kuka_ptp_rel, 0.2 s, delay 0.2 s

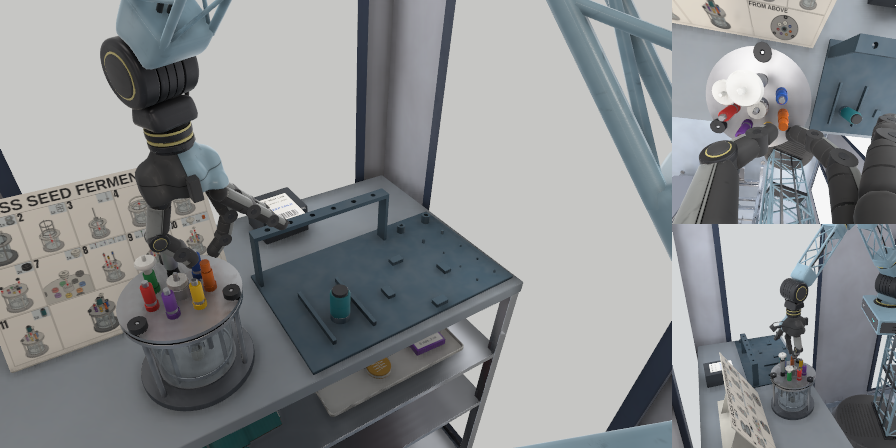R joints -35 33 4 102 -6 45 108, 580 405 254, 1 -3 -100, 43 -90 3, 14, tips 0 -20 176, 30 121 160, 0 17 178, -30 125 157. Torso joints 646. Camera 2 285 690, 81 -12 -58, -16 -99 -1

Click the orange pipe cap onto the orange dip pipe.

GRIP(0.0)
SET_thumb({thumb_x 0.0, thumb_y 2.7, thumb_z 0.0})
SET_middle({middle_x 0.0, middle_y -2.9, middle_z 0.1})
